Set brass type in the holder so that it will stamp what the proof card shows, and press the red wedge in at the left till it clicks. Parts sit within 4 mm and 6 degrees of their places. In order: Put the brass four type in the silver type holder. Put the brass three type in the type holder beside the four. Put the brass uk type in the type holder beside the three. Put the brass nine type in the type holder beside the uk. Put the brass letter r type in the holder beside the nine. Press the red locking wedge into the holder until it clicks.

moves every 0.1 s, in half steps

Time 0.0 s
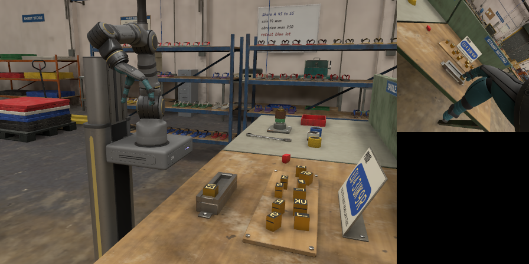C512 R454525485500600500593500464081t513490603i518589604m503590605e448478567

R502500499
B504496500
B513487500
B525476499
R504502493 B534468498
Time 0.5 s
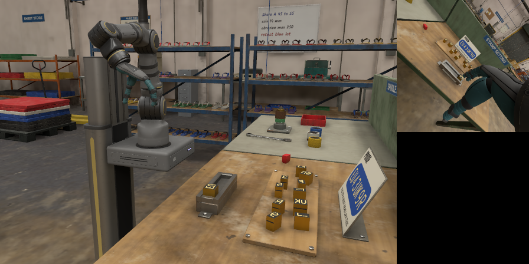C512 R458525477500600500593500464081t513490603i518589604m503590605e450478561

B536465498
B531469499
B520480500
hold
hold
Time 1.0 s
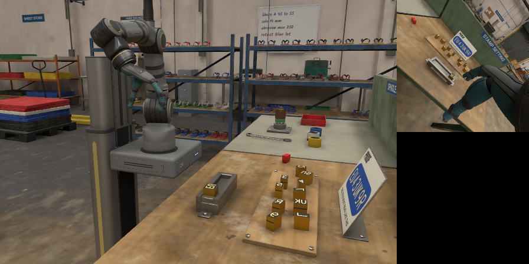C512 R464525463500600500593500464081t513490603i518589604m503590605e458478545

hold
hold
hold
hold
Ri499500500m500489500
Ri497500500m500467492
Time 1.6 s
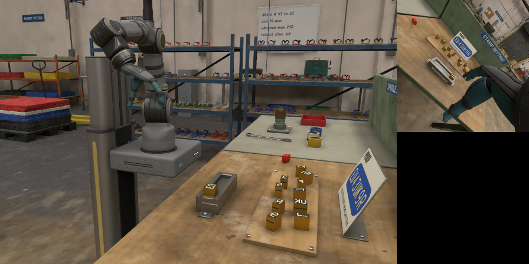C512 R464525464500600500593500464081t513490603i518589604m503589605e458478546

Ri496500500m501452473
Ri496500500m502459461
Rm502478465
hold
Rm500499493
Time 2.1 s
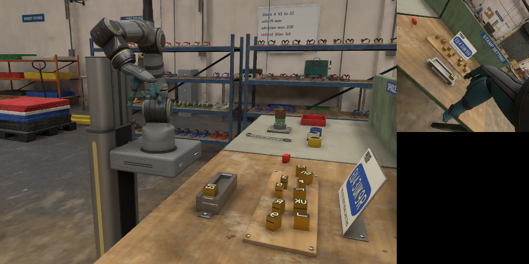C512 R464525463500600500593500464060t513490603i513588604m505537565e458478546

Rm500500498
R506500500500502500500t500504501i500495501
R515504498502506501500t500510501i500490501
R538514499504514499500t500511501i500488501
R578530499507526496500t500513500i500491499
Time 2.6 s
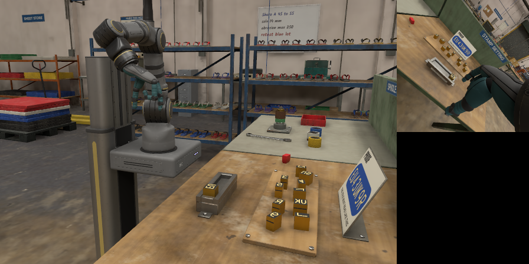C512 R465526463500600501592500462047t513498605i513578606m505537563e458478546

R616546497510540495500t500512500i500492499
R645556498513552491500i500495500m500500499
R659562498516558490500t500502500i500499500
R666564498514560488500t500505500i500494500
R670566499512562487500t501518497i501481497m500500498
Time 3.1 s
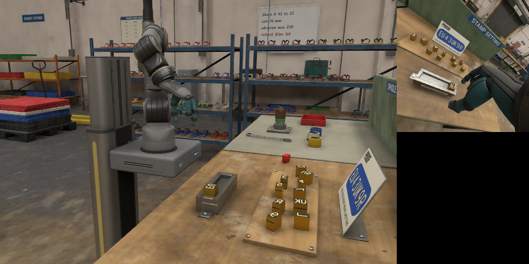C512 R490536463506599508577501436032t513508605i513570605m505537562e460478551

R671566500510562486500t499500500i500499500m500500501
R669566501511562485500t500497500m500500501
R667566501509562484500
R663564499507560483500t500496500
R657560500505556483500
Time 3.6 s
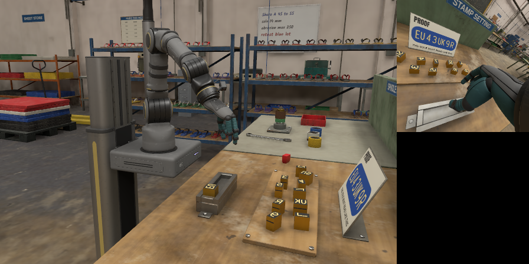C512 R521548463518598511545502411030t513510604i513569605m505537562e465478546

R652556500503552482500
R648556501501552482500
R650558502501552482500
R656562501501556482500
R658562502499558481500
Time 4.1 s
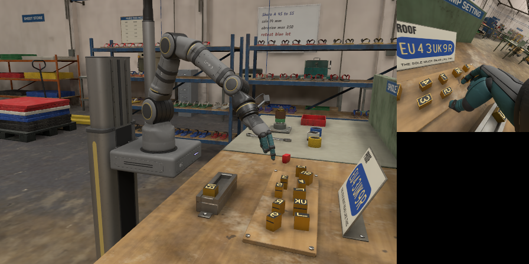C512 R552560463533594505509502400031t513510604i513569605m505537563e479483538

R652562502497556482500
R631560502496548484500
R594562501495534490500
R556560500496522493500
R525552499
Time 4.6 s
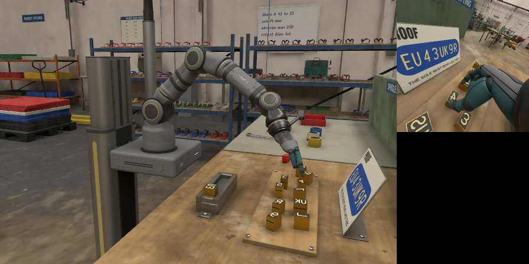C512 R573572463540592494484500401031t513510604i513569605m505537563e501495538

R511540499
R502524499500502500500
hold
hold
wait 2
R499514498t500506500i500496500
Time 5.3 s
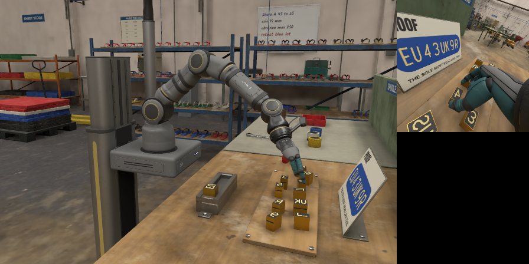C512 R573576463540591493482500402031t513510604i513569605m505537563e504498538

R498526499i500495500
R498532499
R498526499t500504500i500495500
R498516499t500504500i500495500
R498510499i500495500
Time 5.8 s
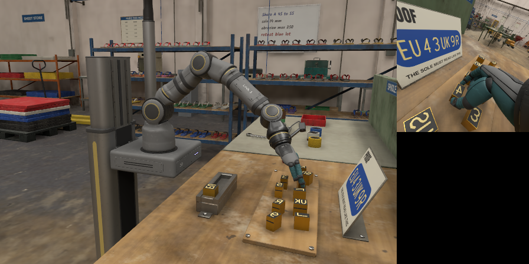C512 R573580463540591493482500402020t513516604i513562605m505537563e506500538

Rt500504500i500495500
Rt500504500i500495500
Ri500495499
R500500500t500511498i501488497m500500497
R500498500t501518495i502481494
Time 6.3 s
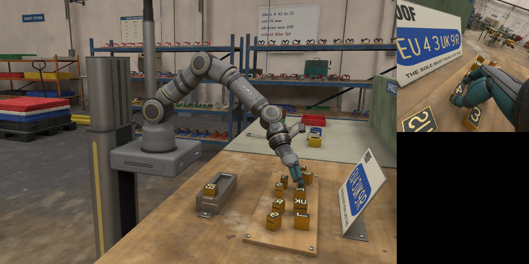C512 R573581463540591493482500402017t513518605i513559605m505537562e506500538

R500492500t501520494i502481494
R500482500t502521494i503479493m500500497
R501466498e483484495
R501436498t502520494m500500497e470474495
R497410497498498499500m500500497e459464496
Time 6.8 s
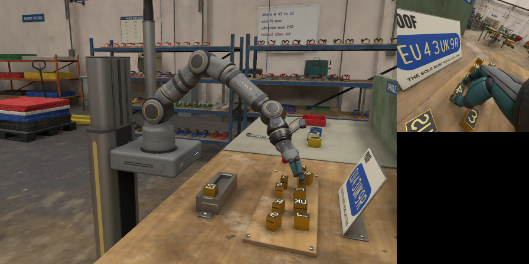C512 R573576463540591493482500402015t513520604i513558605m505537557e504499538

R481406494500488500500
R461420490500476500500
R440448486500462500500m500500498
R424472481500454500500
R420488480500450500500
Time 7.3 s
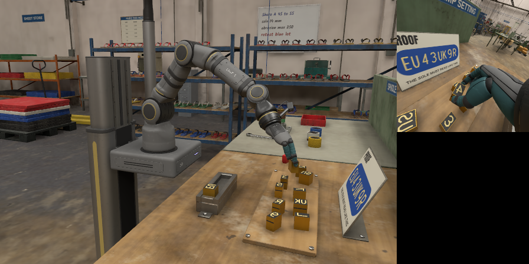C512 R566564461540591499497500400015t513520604i513558605m505537554e492490535

R422494481500452500500m500501498
R429496480500454500500
R434496482500456500500
R436498483500458500500
R436498483500458500500
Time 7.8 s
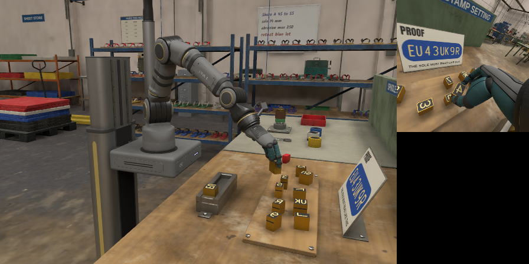C512 R552564458538592513529501404016t513520604i513558605m505538552e475487527

R432498482500456500500
R427496480500454500500
R415494476499446498500
R401492474499436498500
R378492467499422498500e356590429
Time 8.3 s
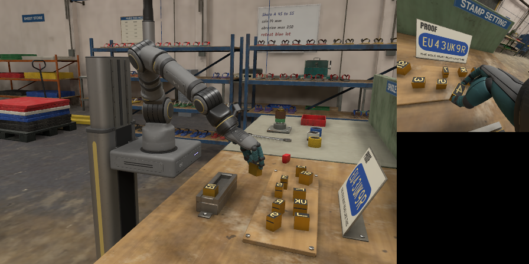C512 R537565455532592524559501419016t513520604i513558605m505538552e455492516

R363492463499410498500e370606431
R359494461501410498500e400610438
R368500466501416498500
R403518477501438498500
R437534487502460501500
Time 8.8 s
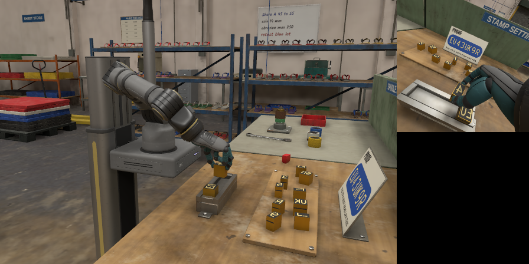C512 R513564449517591537591499458016t513520604i513558605m505538552e437510505

R470540495
R488536498
hold
hold
R500504500
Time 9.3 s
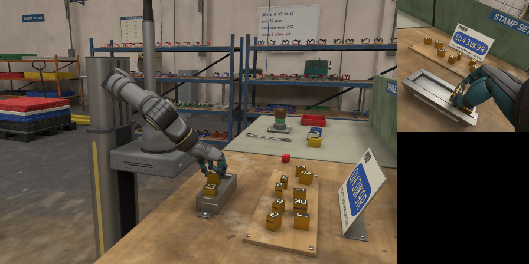C512 R510570449514591538593500464016t513520604i513558605m505538552e437515503

hold
R502500501
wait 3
R502498501
hold
hold
R502510499499498498500
R502520494t501520494
R502528494
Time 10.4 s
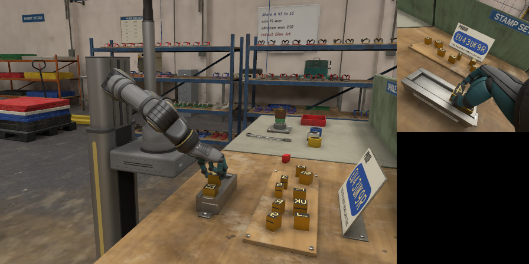C512 R511571449515591538593500464016t513520604i513558605m505538552e437515503

R500530494
R499524496
R499518496
R501512496
R502506499
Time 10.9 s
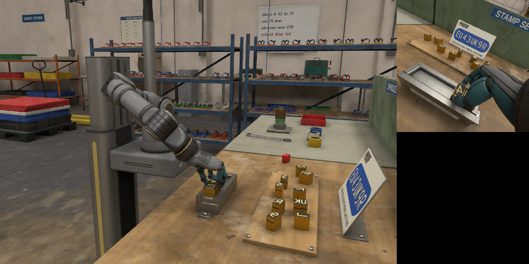C512 R510575448515591538594499465016t512519604i513558605m505538552e437518501

hold
hold
hold
R502500501t501516496i502485496
Rt501505499i501495499
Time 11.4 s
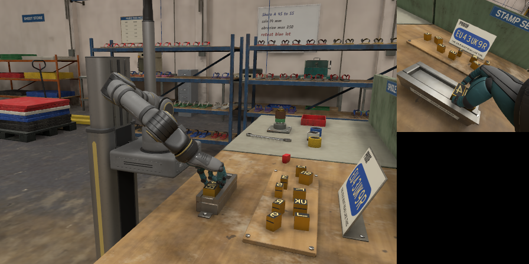C512 R510576448515591538594499465016t512519604i513558605m505538552e437518501

R502498501t500499500i500501500
R502490501t500499500i500501500
R502468501t500498500i500502500
R506448502500504500500t500498500i500502500
R524448511500522500500t500495500i500505500m500500502
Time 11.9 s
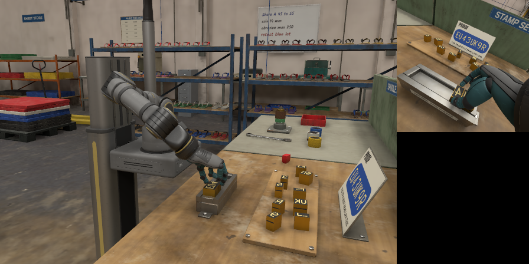C512 R511573448515591538593499464020t512516604i513561605m505538552e437517502

R549460523500542500500t500492500i500508500m500499505
R584478540502572501500t501494500i500507500
R609490554502592501500i500505500m500500505
R614500558502598501500m500500505
R605504555500592500500
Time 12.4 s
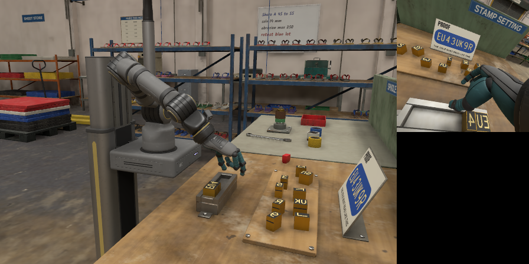C512 R526568454528591530571501430031t513510604i512569605m505537559e442500511

R583502542499578498500m500499503
R567498533499564498500
R553494524499552498500m500500501
R546494522498542499500
R540494519498536499500
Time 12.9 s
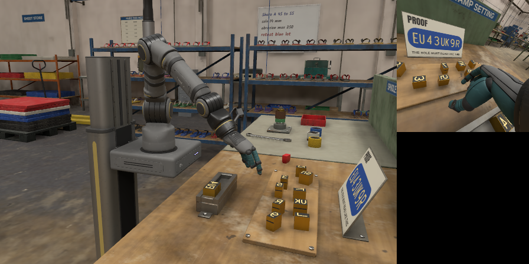C512 R538569460537591517538501408031t513509604i512569605m505537562e463486525

R538494518498532499500
R537494517498530499500
R535496517498530499500
R535496515500530500500
R535496515500530500500
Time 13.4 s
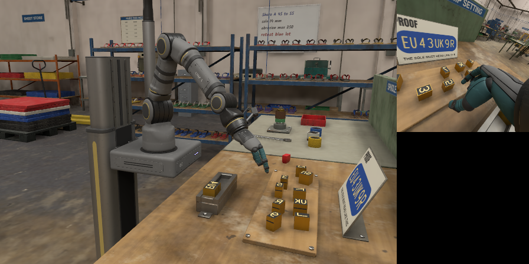C512 R546569464540591507516501401031t513509604i512569605m505537562e478484536

R537496515500530500500
R540498519500534500500
R546498520499538502500
R555498525498544501500
R564498530498552501500
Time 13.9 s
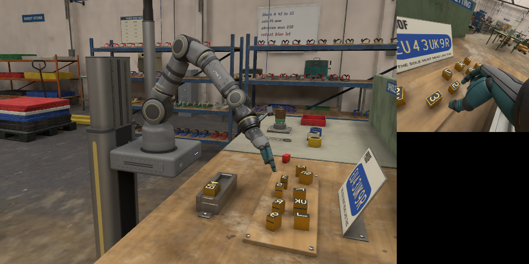C512 R553569467541591499494501400031t513509604i512569605m505537562e491486546

R571502534498558499500
R560518529498550499500e576550546
R544534522498536499500
R524542511
R509540505
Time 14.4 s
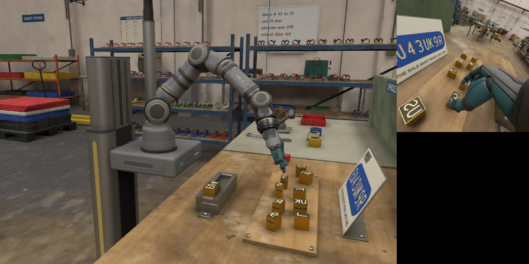C512 R563572471538591486466500406031t513509604i512569605m505537562e504495554

R504526501
hold
hold
hold
hold
hold
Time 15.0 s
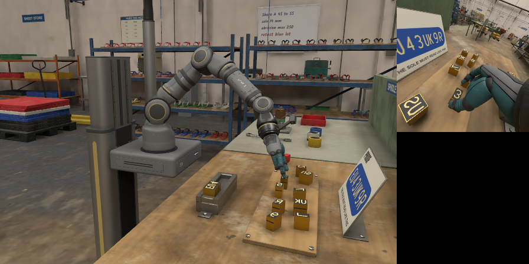C512 R564575471538591486465500406031t513509604i512569605m505537562e506496554

hold
hold
R499500498
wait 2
R498514499t500505500i500495500
R496528499
R498534499t500505500i500495500
R498528499t500504500i500495500
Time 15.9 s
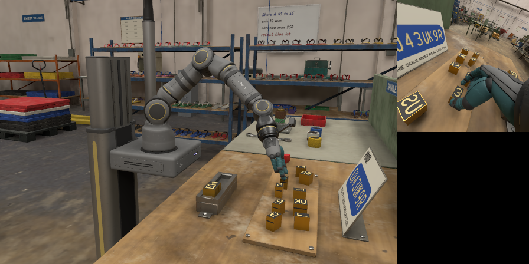C512 R563578471538591486465500406025t513513605i512565605m505537562e507498554

R498518499t500504500i500495500
Rt500504500i500494500
R500504500t500504500i500494500
Rt500504500i500497500
Rt500501500
Rt500508499i501490498m500500499
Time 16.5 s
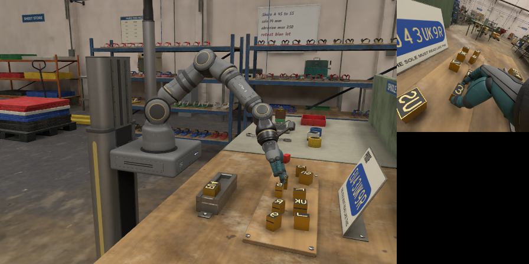C512 R563581471538591486465500406018t513518605i512560606m505537562e508499555

R501498498t501515496i503483495m500500497
R501494498t501520494i503479493
R501482498m500500497
R501466498t502521494i503479493m500500497
R498436499i503479493
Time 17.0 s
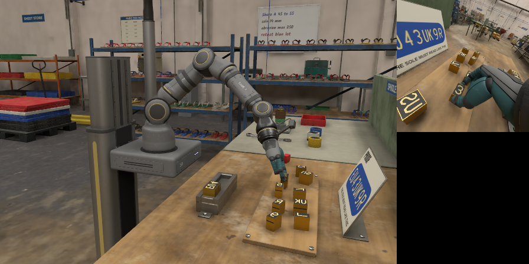C512 R563578471538591486465500406016t513519604i513558605m506537558e508498554

R496412499500504500500m500500497
R483408495500514500500
R467422490500530500500
R437448481500556500500m500500498
R410472473500582500500
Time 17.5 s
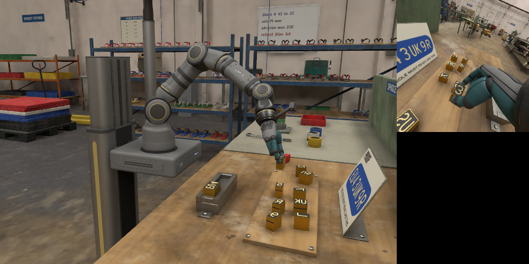C512 R558564469536591480450500414016t513519604i512557605m506537555e502493556

R389488466500602500500
R378496463500614500500m500501498
R374498460500618500500
R372498459499620502500
R373500457499620502500
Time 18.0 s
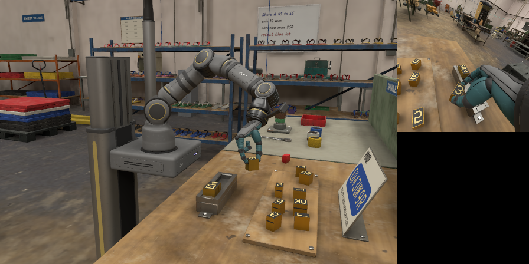C512 R535563462514591461405501468016t513519604i512557605m506538552e508499553

R375500458499618502500
R384502461500608500500
R400506465502594501500
R428518476502568501500
R455532484502542501500
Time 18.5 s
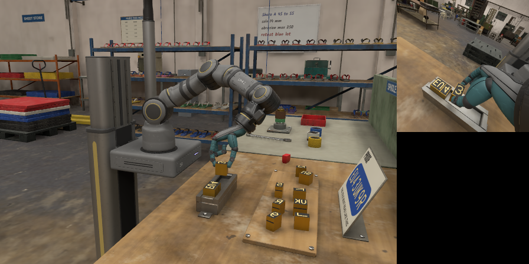C512 R515565455488591461405500530016t513519604i512557605m506538552e512508538

R477536493
R490532497
hold
R500510500
hold
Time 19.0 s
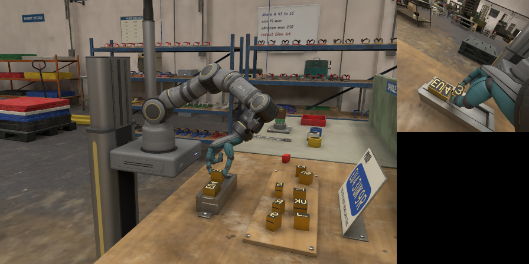C512 R513570455486592462407500536016t513519604i512557605m506538552e513511535

hold
hold
R498510499498500501500
R495522496497500503500
R495530494
R496530493
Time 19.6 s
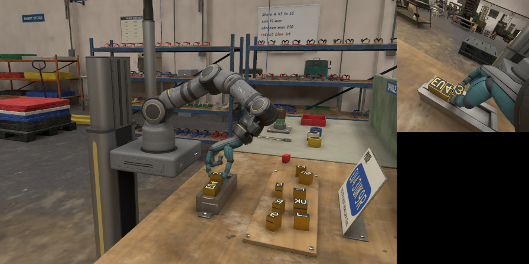C512 R512572454485591461407500536016t513519604i512557605m506538552e514513535

R497524495
R499518498
R499510498
hold
hold
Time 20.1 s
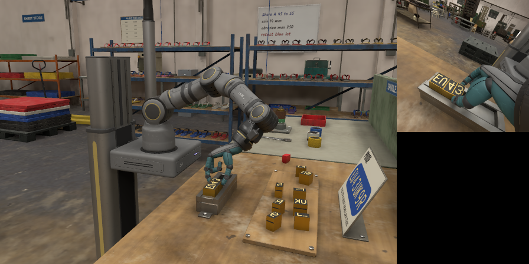C512 R512576454484591461407499536016t513519604i512557605m506538552e515515534

R500500500
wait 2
R500500500t501511498i502489498
Rt499500500i500499500
R500498500t500499500i500501500
R500492500t500498500i500501500
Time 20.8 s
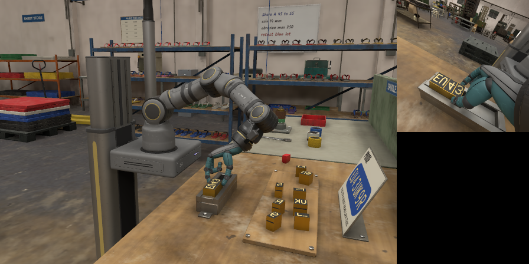C512 R512576454485591461407499536019t513517605i512559606m506538552e515515534

R500472500t500498500i500502500
R502450499500498500500t500497500i500502500
R517448491502484499500t500493500i500509500m500499504
R535458481504466499500t500493500i500509500m500498506
R564478467509438498500t500495500m500498506
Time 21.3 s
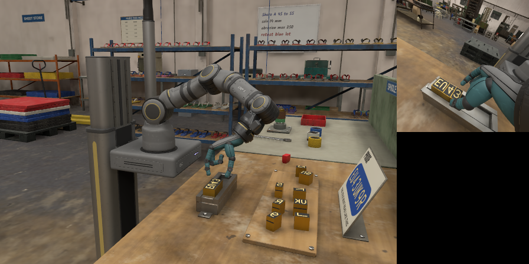C512 R513570453486591461405499533026t513513605i512565606m506537554e513512535

R589488454511412499500m500500505
R609494445515394500500m500501504
R621496439516384501500m500501503
R626498436516378503500m500500502
R629498435515376505500i501500500
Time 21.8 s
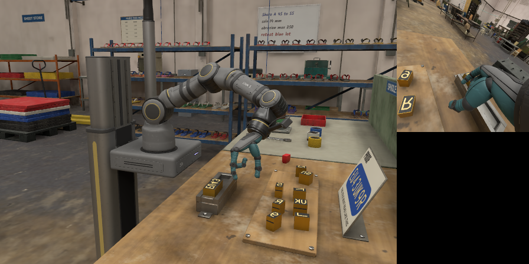C512 R531568444508594468403499475031t513509605i512569606m506537561e513511534

R629498433512376508500
R629498435512378510500
R619500438508388509500
R602504445506402508500
R573520459503430505500
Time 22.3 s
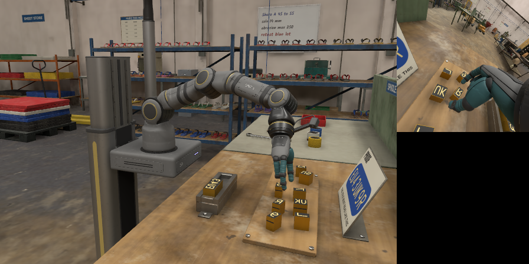C512 R555568433520597488448500415031t513509605i513569606m506536562e509516523

R545536476501456502500
R521542487
R508538494
hold
R501514498
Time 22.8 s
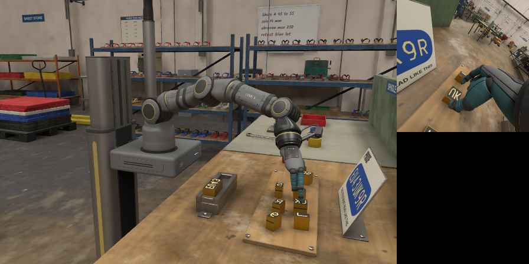C512 R562575429520598494471500404031t513509605i513569606m506536562e509522519

hold
hold
hold
hold
R499514502t500505500i500496500
R499526502499500502500
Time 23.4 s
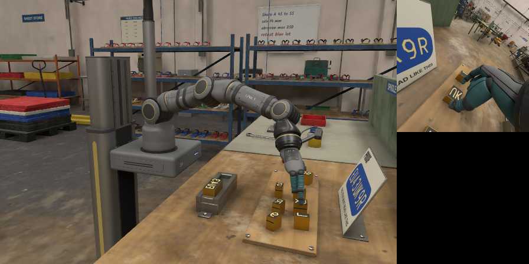C512 R562576429520598494471500404030t513510605i513569606m506536562e509522519

R501532502t500505500i500495500
R502526501t500504500i500495500
R500518500t500504500i500494500
R500510500t500504500i500494500
Rt500504500i500494500
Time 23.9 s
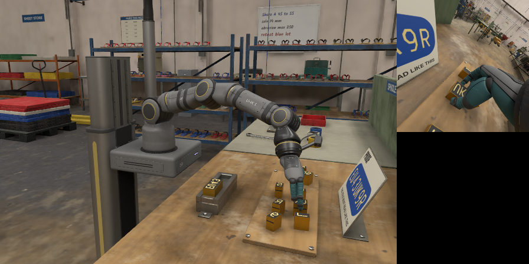C512 R562581429519598494471500404020t513516605i513561606m506536562e510524519

Rt500505500i500494500
Rt500505500i500499500
Rt501507499i501491498
R500498500t501514496i502484495m500500498
R500492500t502520494i503477492m500500497
R500480500
R500464500t502521494i503478493m500500497
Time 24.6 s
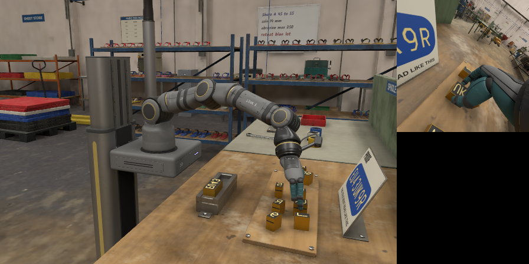C512 R562580429519598494471500404015t513519605i513558605m506536559e510524519

R498432499m500500497
R495408503500502500500
R483404514500516500500
R468420530500534500500m500500497
R444450554500564500500
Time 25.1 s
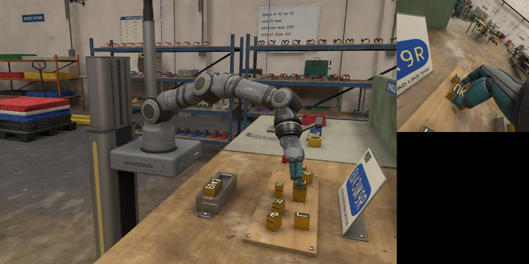C512 R561567431519598493465500406015t513519605i513557606m506537556e508518520

R419472574500588500500
R400488587500608500500
R387494591500618500500m500501499
R379496589500624500500
R374496583500626500500
